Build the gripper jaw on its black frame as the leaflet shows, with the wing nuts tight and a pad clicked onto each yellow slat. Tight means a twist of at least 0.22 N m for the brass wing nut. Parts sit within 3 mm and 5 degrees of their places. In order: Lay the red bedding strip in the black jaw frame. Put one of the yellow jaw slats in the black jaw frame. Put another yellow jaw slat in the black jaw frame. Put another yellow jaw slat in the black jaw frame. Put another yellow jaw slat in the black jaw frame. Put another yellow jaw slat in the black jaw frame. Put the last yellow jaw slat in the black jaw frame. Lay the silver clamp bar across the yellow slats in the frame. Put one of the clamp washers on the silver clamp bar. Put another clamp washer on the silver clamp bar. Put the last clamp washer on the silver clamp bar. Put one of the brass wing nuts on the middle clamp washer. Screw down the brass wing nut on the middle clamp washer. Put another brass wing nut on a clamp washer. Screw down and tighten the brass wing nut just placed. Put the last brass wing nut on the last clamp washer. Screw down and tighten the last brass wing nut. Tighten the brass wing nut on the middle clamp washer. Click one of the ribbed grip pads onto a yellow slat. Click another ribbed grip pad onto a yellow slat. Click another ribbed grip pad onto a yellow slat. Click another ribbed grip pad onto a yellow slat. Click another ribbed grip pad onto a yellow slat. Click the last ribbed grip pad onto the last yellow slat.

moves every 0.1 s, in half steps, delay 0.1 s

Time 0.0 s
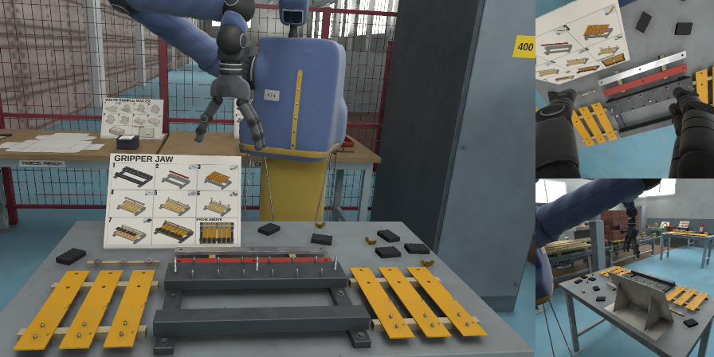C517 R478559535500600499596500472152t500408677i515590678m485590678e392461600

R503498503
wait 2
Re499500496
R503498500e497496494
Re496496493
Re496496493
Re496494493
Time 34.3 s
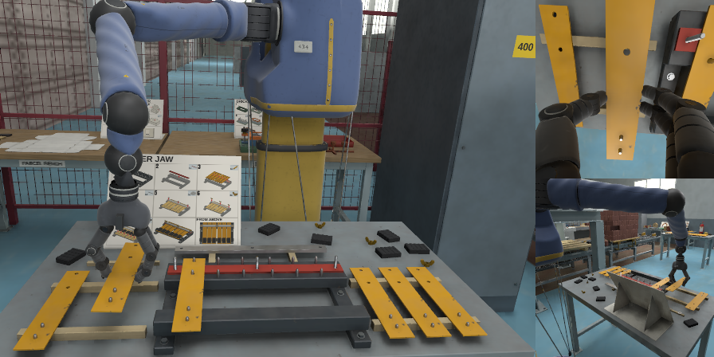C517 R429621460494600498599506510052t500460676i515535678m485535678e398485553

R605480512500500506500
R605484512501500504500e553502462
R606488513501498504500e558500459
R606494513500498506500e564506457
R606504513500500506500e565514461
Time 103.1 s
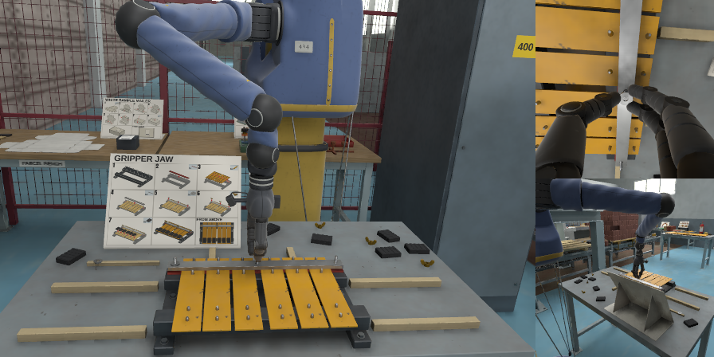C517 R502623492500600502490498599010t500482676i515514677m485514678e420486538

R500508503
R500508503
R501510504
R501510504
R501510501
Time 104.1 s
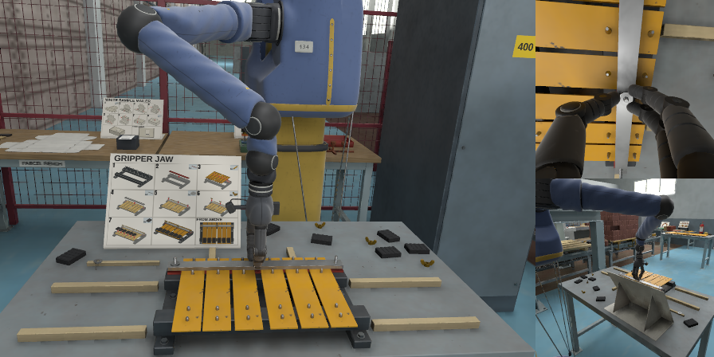C517 R501628492500600502490498599011t500481676i515514677m485514677e420489538

R501474501504500499500e503488497
R501472501504500499500e504484496
Re501492499
R503492503
hold
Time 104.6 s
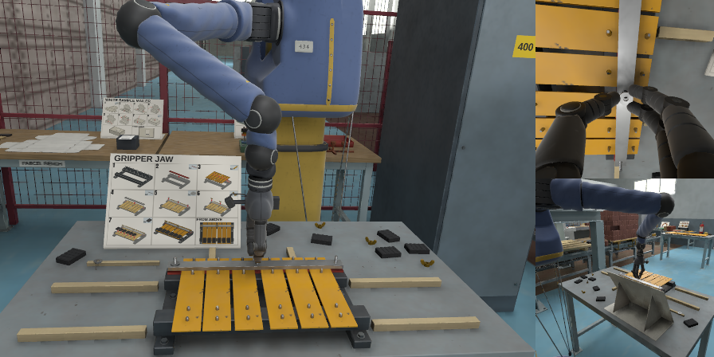C517 R501623492500600505490495599011t500481676i515515677m485515678e420486538

hold
R501502501
R501506501
R503508503
R503508503
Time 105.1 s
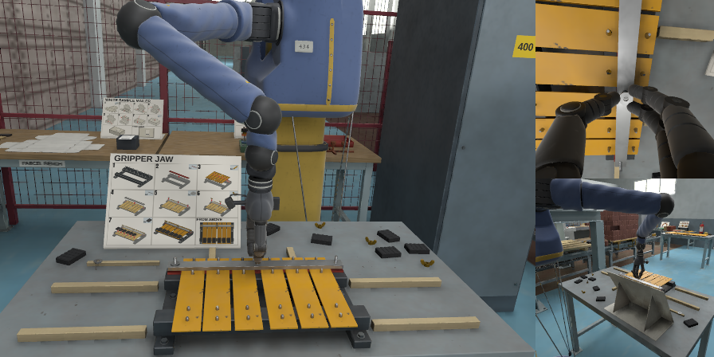C517 R501624492500600505490495599011t500481676i515515677m485515678e421486538

R501510504
R500510503
R501510501
R503508503
hold
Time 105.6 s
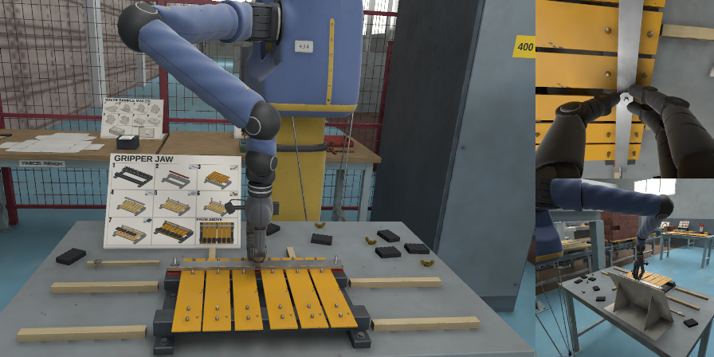C517 R501627492500600505490495599011t500481676i515515677m485515678e421488537

hold
Rt500503499i500499500m500498500
Rt500501500i500500501m500500501
Rt500499500i500502500m500502500
Rt500497500i500503500m500503500
Rt500496500i500505500m500505500
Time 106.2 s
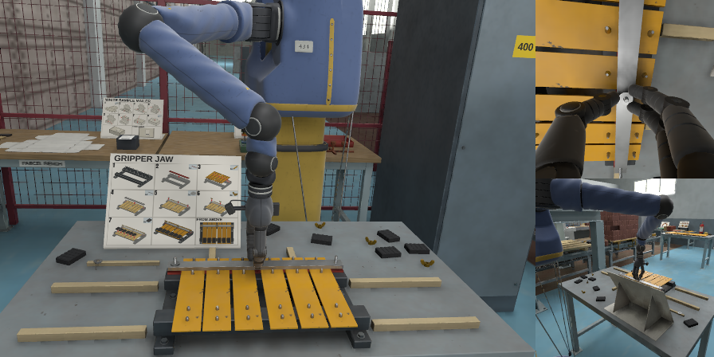C517 R501628492500600505490495599013t500480676i515515677m485515678e421489537

Rt500493500i500510501m500510501
R501502504t500495500i500512501m500512501
Ri500512501m500512501
Ri500509501
Ri500501500m500501500
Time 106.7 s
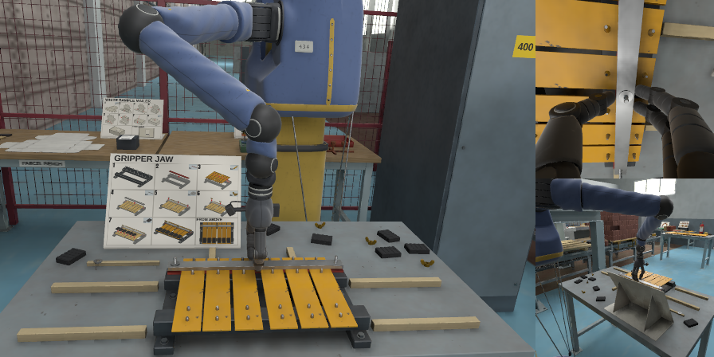C517 R502629492500600505490495599032t500473676i515527678m485527678e422489537

R501496501i500498500m500498500
Ri500497500m500497500
hold
hold
hold
R500478503
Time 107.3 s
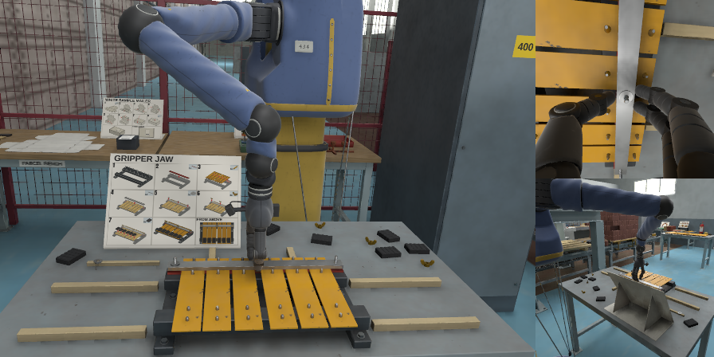C517 R502628492500600505490495599030t500473676i515526678m485526678e421489537

R497460503
R480454506
R456458510
R425468515499500501500
R404480519e429484545
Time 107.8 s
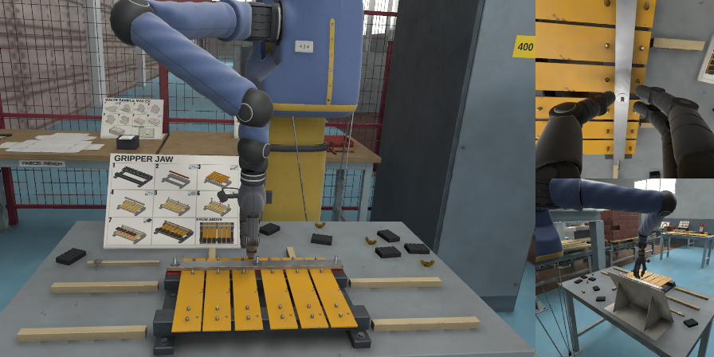C517 R495619493500600504490496599030t500473676i515526678m485526678e415484540

R392490519e426488550
R392494519e426490553
R394502521500500500500e430496558
R394502521e433498558
R394502518499500501500e437494559
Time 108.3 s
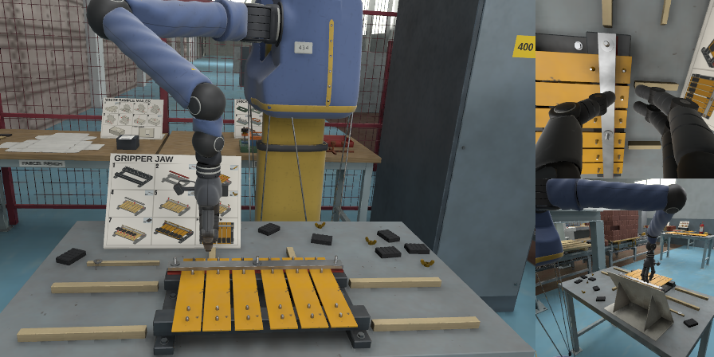C517 R466618498500600504489496599030t500473676i515526678m485526678e395481555

R395512522499500501500e443504556
R395508519e446504556
R394510521e447504560
R395510519e453502558
R395514519499500501500e460498551
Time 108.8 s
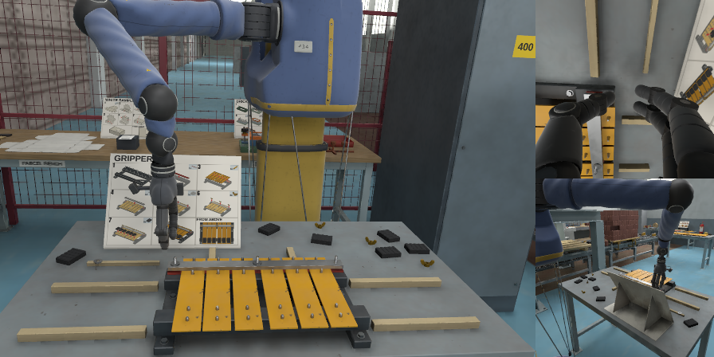C517 R437621503500600503489497599030t500473676i515526678m485526678e379480571

R395520519
R397518518
R395520519497500500500
R399526521
R402530521
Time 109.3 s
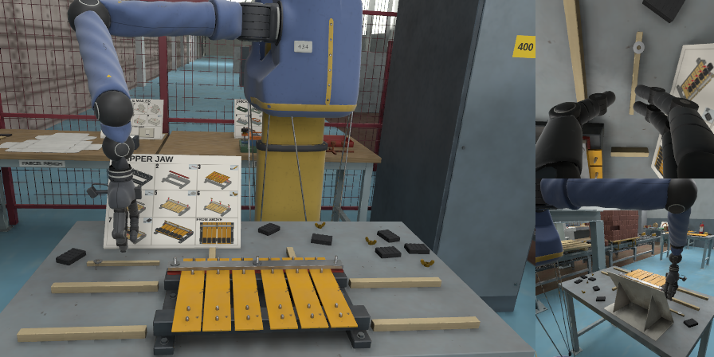C517 R408628508500600502489498599030t500473676i515526678m485526678e369481586

R409534516e489508520
R432536514
R459534510
R480522506
hold
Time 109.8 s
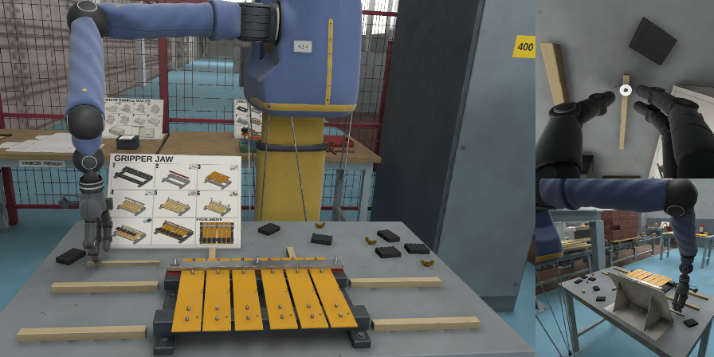C517 R389638511500600502489498599030t500473676i515526678m485526678e365483592

hold
R503494503499500501500
hold
R501498501
R501506501
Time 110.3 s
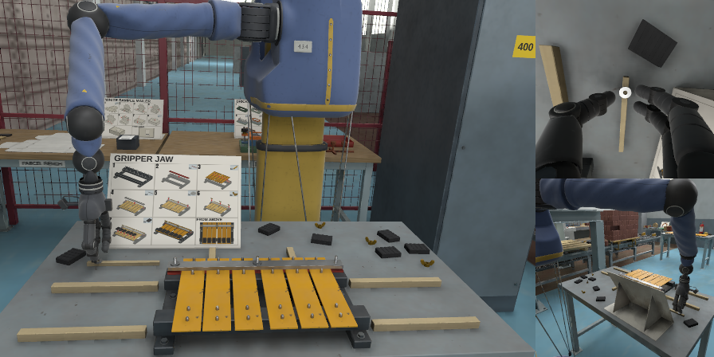C517 R389638511500600502489498599030t500473676i515526678m485526678e365484592

R501516501
R501524501
R503526503t500503500i500497500m500496500
R503516503t500504500i500496500m500495500
Rt500504500i500496500
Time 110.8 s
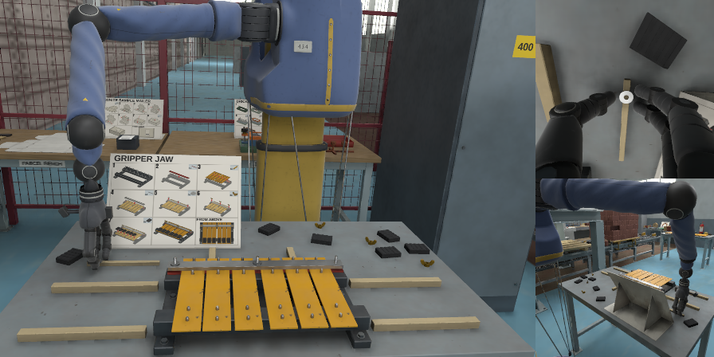C517 R389644511500600502489498599027t500474676i515525678m485524678e367486589

Rt500504500i500496500m500495500
Rt500504500i500496500m500495500
Rt500504500i500496500m500495500
R501498501t500504500i500496500m500495500
Rt500499500i500496500m500500499
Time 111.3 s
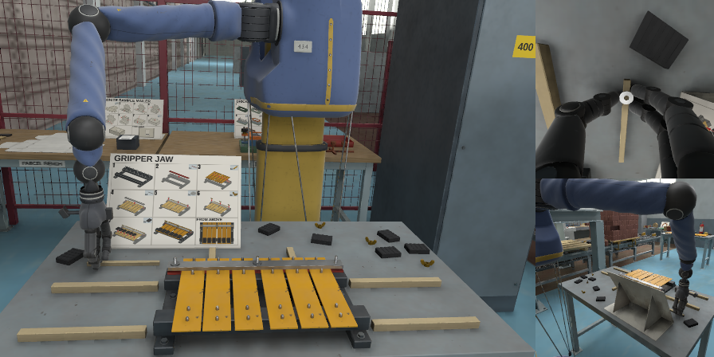C517 R389644511500600502489498599016t500480676i515519678m485518678e367486589

Rt500502499i500499499m500498499
Rt500505498i500497499m500496498
Rt500507498m500494499
R501494501t500504499m500495499
R501482501
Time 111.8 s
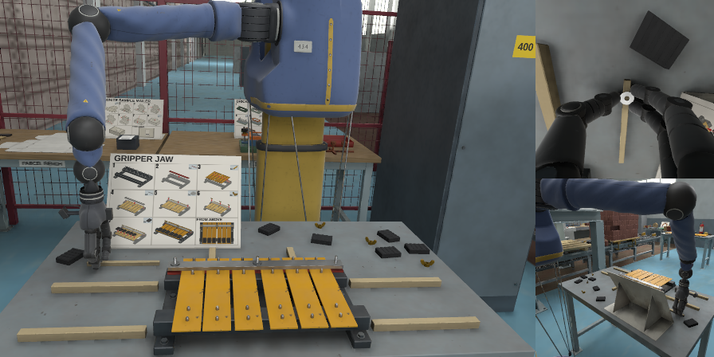C517 R389644511500600502489498599014t500482676i515519678m485517678e367486589

R506468503t500503499i500496498m500495498
R523458500t500504498i500495498
R545456500
R575458496t500505498
R596462495t500506498i500494498e520488466
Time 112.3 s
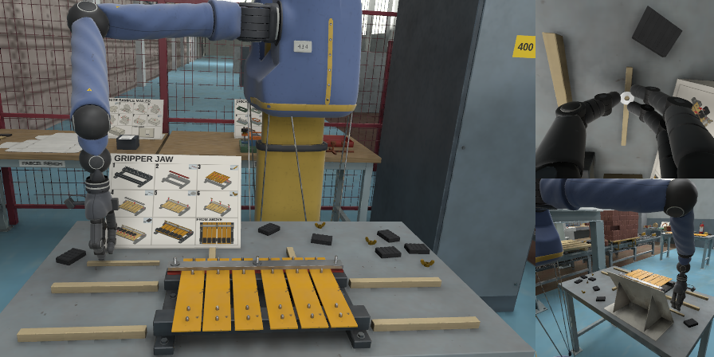C517 R395636510500600501489499599012t500482676i515518678m485515677e366484591

R609466494m500496499
R612468494
R609474496
R610476495m500497499
R610478495e541498442
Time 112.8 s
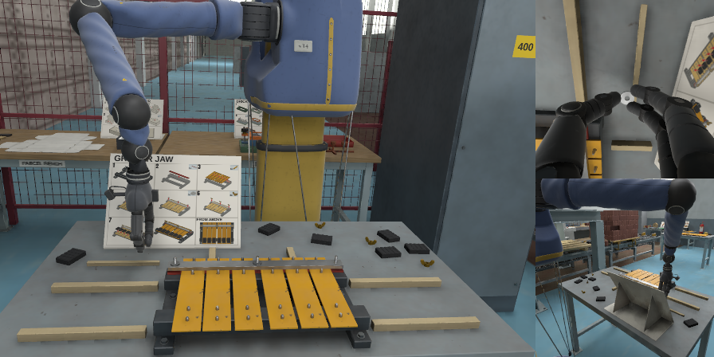C517 R424628508499600501489499599011t500482675i515518678m485514677e371482582

R612478494500500500500
R613478492
R613480495
R613484495t500504499m500499500
R610484495t500504499i500496499m500498499e563504438
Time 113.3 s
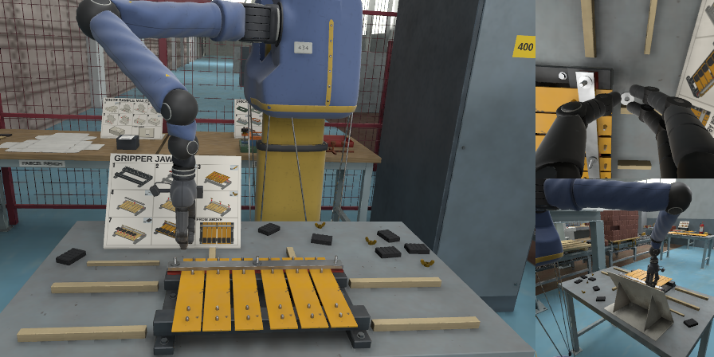C517 R454624505499600501489499599010t500483675i515516677m485514677e383482567

R612484494m500497499e565500438
R615484494t500505498e565500441
R612488496
R613484492m500496499
R612488494i500496499
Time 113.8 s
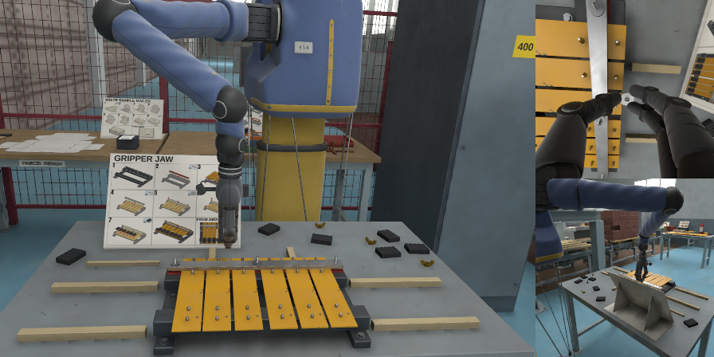C517 R484620503499600501489499599009t500483675i515516677m485515677e401483550

R613490495e582506447
R613488495t500505499
R615488494
R612494494
R615494494e594510458
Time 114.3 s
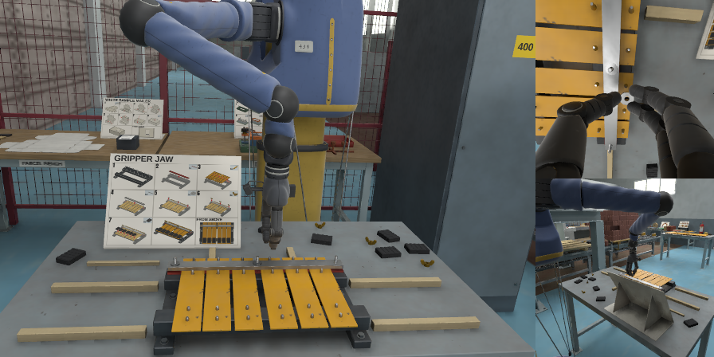C517 R514618500499600501489498599010t500483676i515516677m485515678e423484536

R613498495
R610500495
R609504496
R605508495
R583516496e576520484
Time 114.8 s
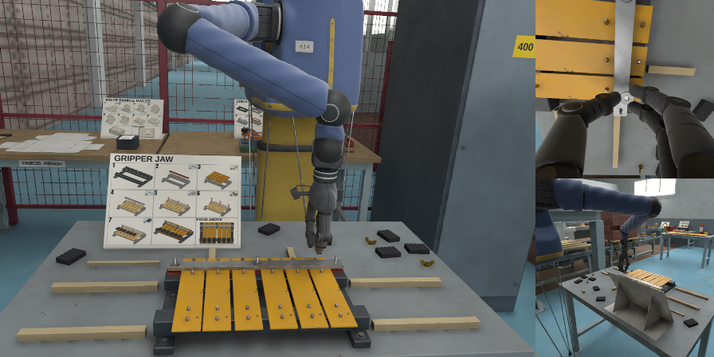C517 R544619498499600502489498599011t500483676i515516677m485516678e449488526

R558522499e555518490
R528514500
R508502503
hold
hold
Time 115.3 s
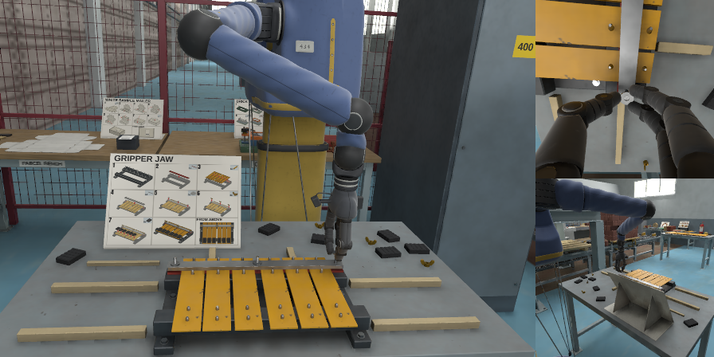C517 R554623497499600501489498599011t500483676i515516677m485516678e461491523

R501502501
R503508500
R503510503
R503510503
R500510503
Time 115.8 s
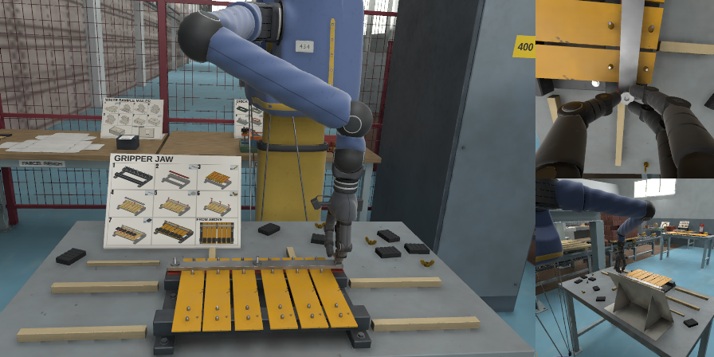C517 R555625497499600501489499599011t500483676i515516677m485516678e462492524

R500510503
R503510503
R503508503
R503504503
hold
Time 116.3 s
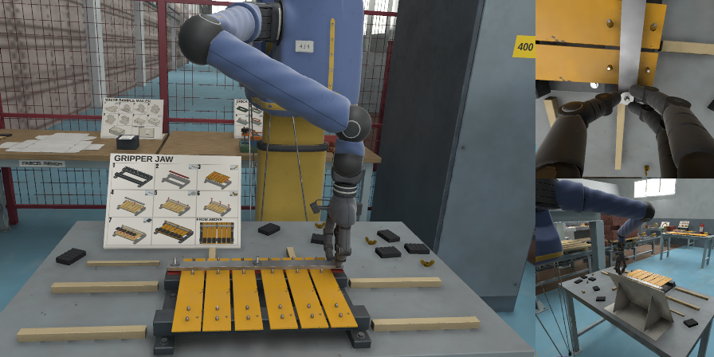C517 R554627497499600501489499599011t500483676i515516677m485515678e462494524

hold
R501494501500500497500
R500484503500500494500
R500474503501500493500
R499472501501500493500
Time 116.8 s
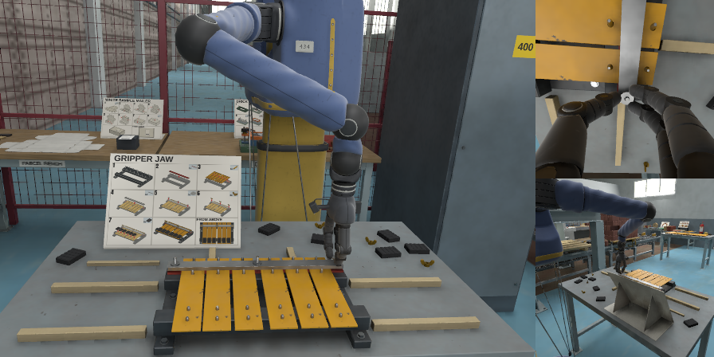C517 R554626497502600502489498599011t500483676i515516677m485516678e460494524

R500482503
hold
hold
hold
R501502501
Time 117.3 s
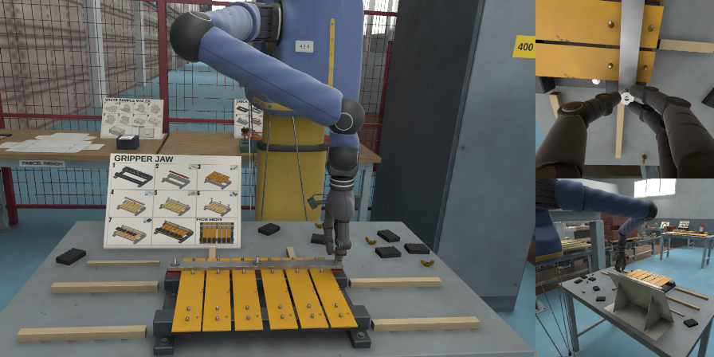C517 R554623497505600502489498599011t500483676i515516677m485516678e457493525

R501506501
R500508503
R500510503
R501512501
R503510503
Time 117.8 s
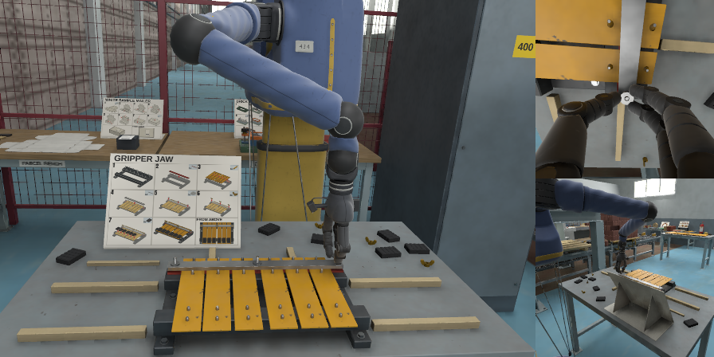C517 R554626497505600503489498599011t500483676i515516677m485516678e457494525

R503510503
R501508501
R501506501
hold
hold
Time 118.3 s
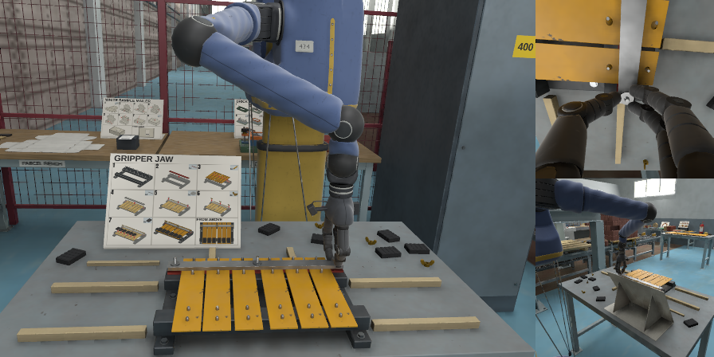C517 R554628497504600503489498599011t500483676i515516677m485516678e458495525

R501494501497500500500
R501484501
R501474501
R501472504500500500500t500506497i500497499m500493497e500480497
R501480504e507486496
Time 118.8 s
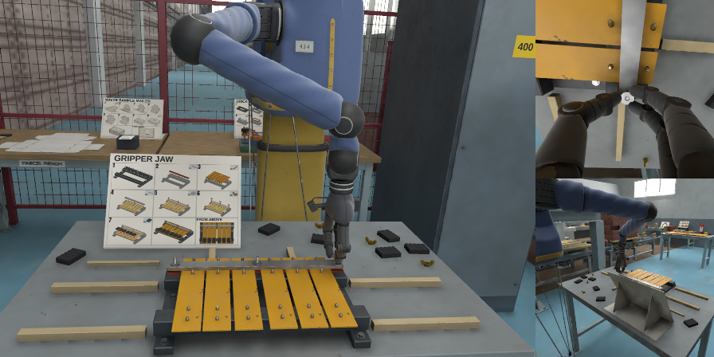C517 R554624497504600502489499599011t500483676i515516677m485516678e457494525

Re504498499
hold
Rt500505498m500495498
Rt500504499i500498499m500496499
R501502501
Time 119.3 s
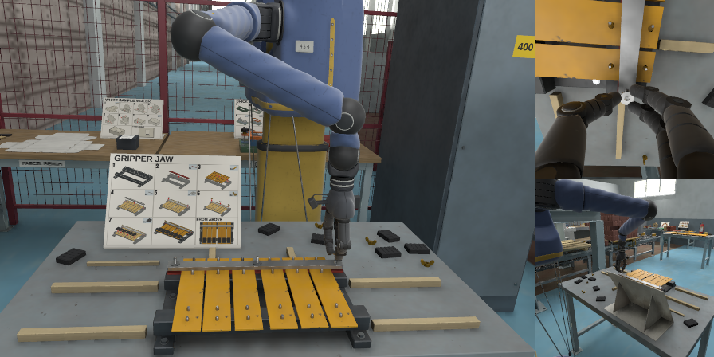C517 R554623497504600502489498599011t500483676i515516677m485516678e457492524

R501506501
R500508503
R500510503
R503510503
R503510503
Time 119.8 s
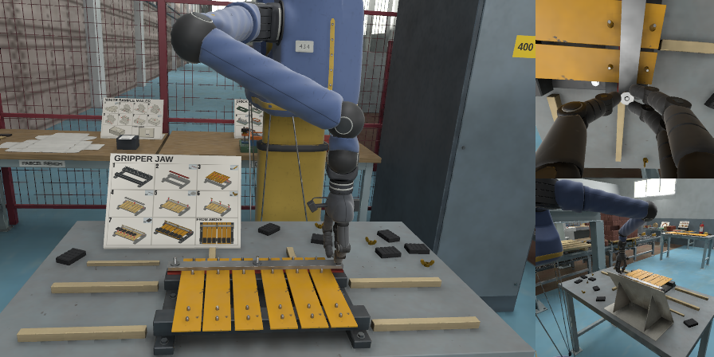C517 R554626497504600502489498599011t500483676i515517677m485516678e457493525

R501510501
R501510501
R503506503
Rt500505498m500495498
Rt500506498i500497500m500495498
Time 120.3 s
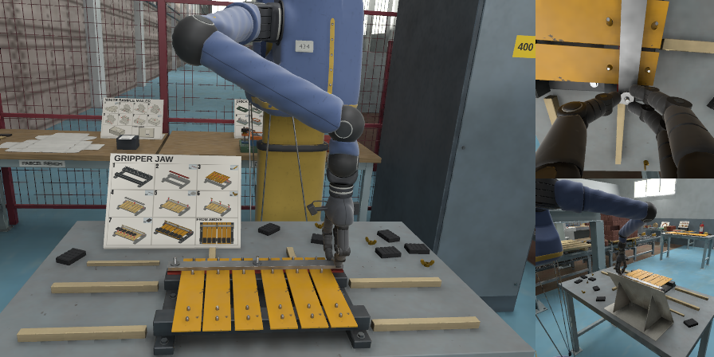C517 R554628497504600502489498599011t500482676i515516677m485516678e458495525

R501504501t500507497m500494498
R501502501
R501494501499500501500
R503484503500500503500t500506498
R503474503501500504500
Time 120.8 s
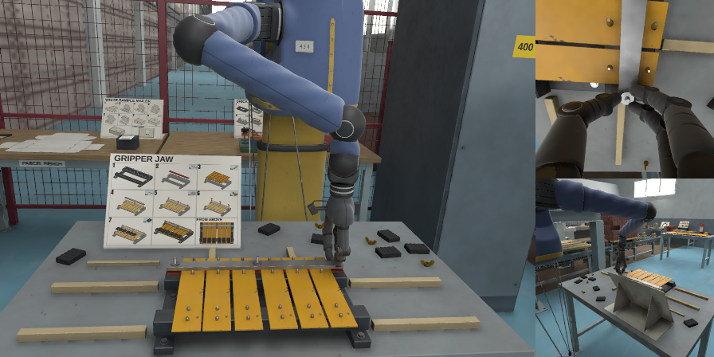C517 R554627497503600502489498599011t500483676i515517678m485516678e459494524

R503472503503500503500t500503499i500498499m500495498
R503480503503500503500
hold
hold
hold
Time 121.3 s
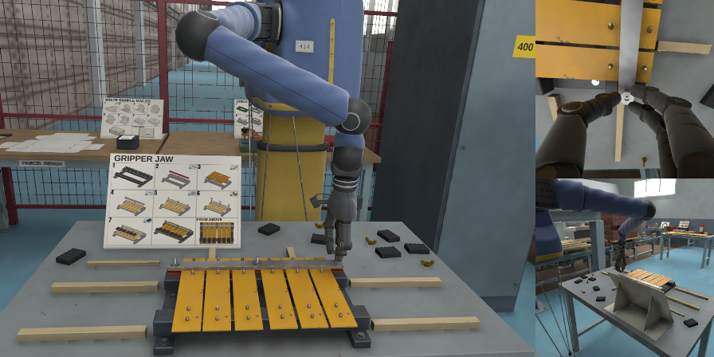C517 R554623497501600504489496599011t500483676i515517677m485516678e461492524

R500504503
R500510503
R501512504
R503512503
R501514501
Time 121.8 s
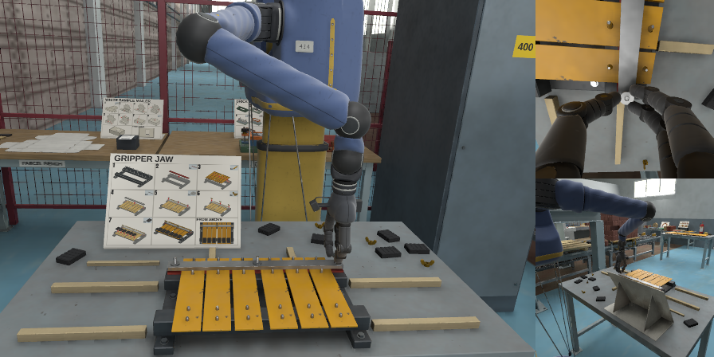C517 R554625497501600504489496599011t500483676i515517677m485516678e461493524

R501512501
R501506504
hold
hold
R501500501t500505498i500498500m500496499
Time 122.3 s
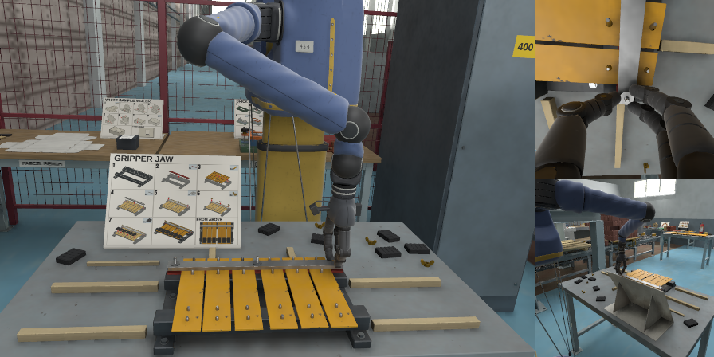C517 R554628497501600504489496599011t500482676i515516677m485515677e461495524

Rt500504498m500497499
Rt500501500i500499500m500499500
Rt500499500i500501500m500501500
Rt500498500i500502500m500502500
Rt500497500i500504500m500504500
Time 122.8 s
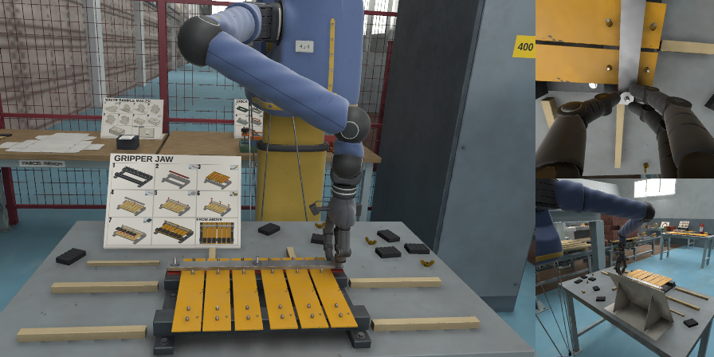C517 R554628497501600504489496599013t500481676i515517677m485516677e462495524

Rt500495500i500505500m500505500
Rt500493500i500509501m500509501
Ri500510501m500510501
Ri500510501m500509501
Ri500505501m500506501
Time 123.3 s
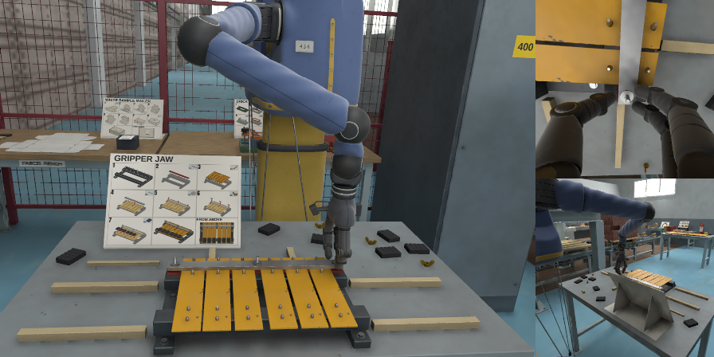C517 R554628497501600504489496599029t500474676i515526677m485525678e462495524

Ri500499501m500500501
Rm500498500
Ri500497500
hold
Rm500499500
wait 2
R503478503
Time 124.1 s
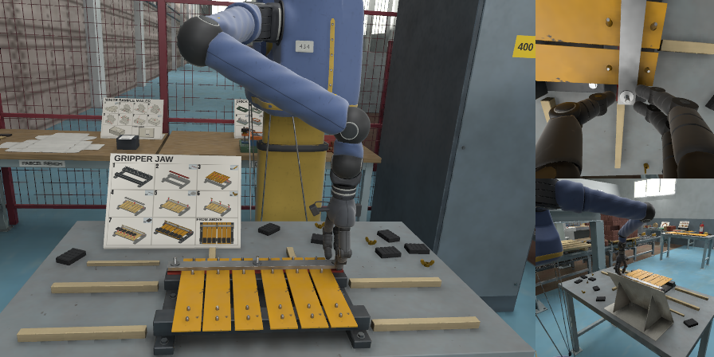C517 R554628497501600504489496599030t500473676i515526678m485526678e461495524

R503460506499498501500t500503500i500496500m500496500
R511452520497486500500t500501500i500498500m500498500
R520458540497472500500t500504499i500496499m500496499
R529468555497464500500t500500501i500499500m500499500e521474493
R536482568499462501500t500503499i500497499m500497499
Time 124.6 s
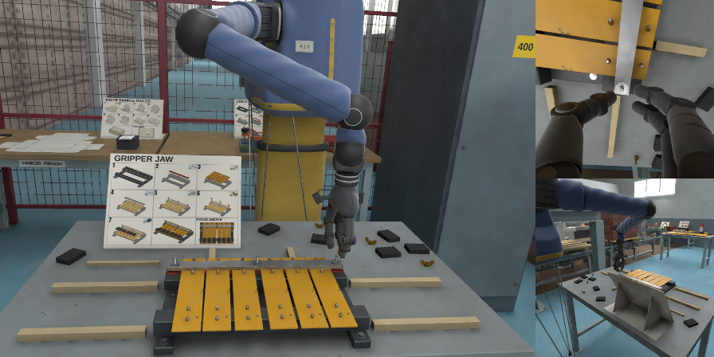C517 R556620501501600503479498598026t500475676i515524678m485523678e461490523

R539492571499462501500t500501501i500499501m500499501
R539498571497462500500t500502500i500499500m500499500
R538502572497462500500t500500501
R536504574499462501500
R538506572499462501500
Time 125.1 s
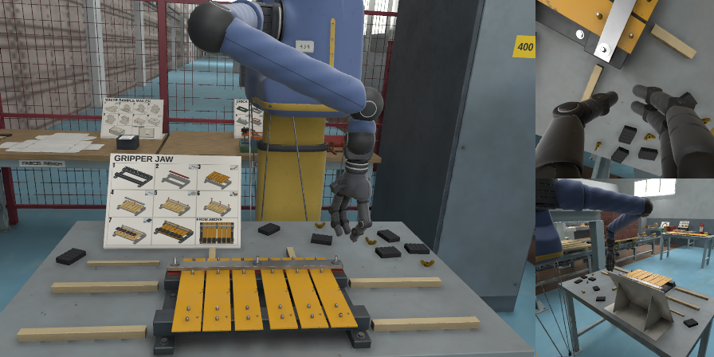C517 R566618519500600500446500584022t500477676i515522678m485521678e469487522

R538508572499460501500e550502496
R538510570499462501500e552498496
R539512571499462501500e554504498
R536514571499462501500
R536514571499460501500
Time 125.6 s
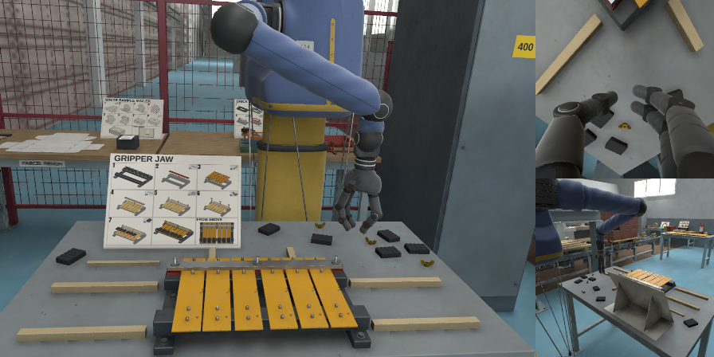C517 R576621538499600498420500560022t500477677i515521678m485521678e484487521

R535518570497462503500
R536520571499462504500
R536522568500462503500
R536524568499462501500
R534530565497462503500
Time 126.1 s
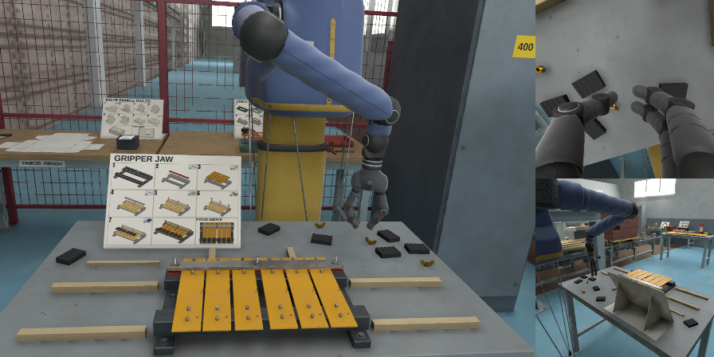C517 R586627556497600496404498527022t500477677i515521678m485521678e501491522

R534534562499462504500
R527538550500466503500
R518538535499472501500
R510524518499484501500
R504508507500494500500
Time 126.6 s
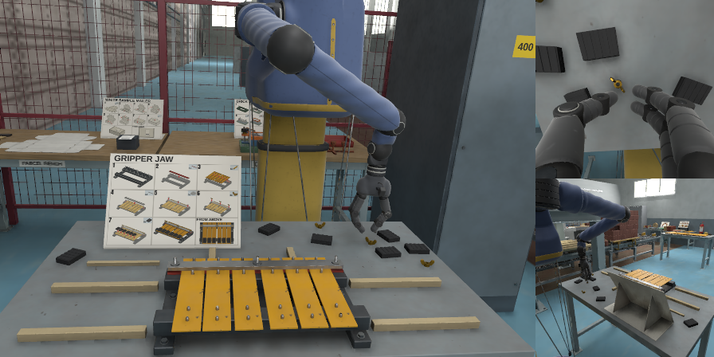C517 R593637570496600493400496495022t500477677i515521678m485521678e518498525

hold
hold
R499508501
R499518501
R500526500e500514503
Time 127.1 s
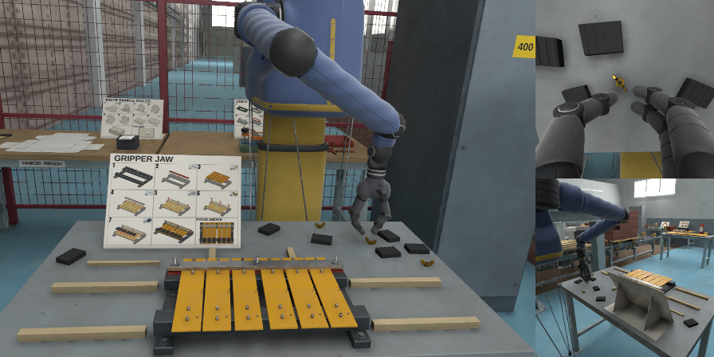C517 R593639570496600493400496492022t500477677i515521678m485521678e518500526

R501528501t500505499i500497500m500497500
R501520504t500506499i500496500m500496500
Rt500505500i500496500m500496500
R501498501t500504500i500496500m500496500
Rt500504500i500496500m500496500
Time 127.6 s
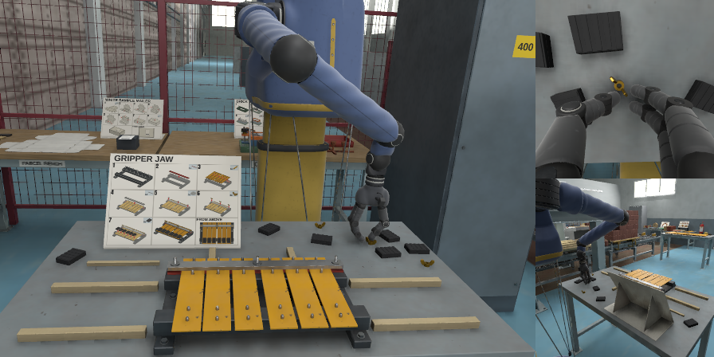C517 R593644570496600493400496492013t500482676i515518678m485518678e519503527

Rt500504500i500496500m500496500
Rt500504500i500496500m500496500
Rt500504500i500496500m500496500
R501498501t500504500i500496500m500496500
Rt500504500i500496500m500495500
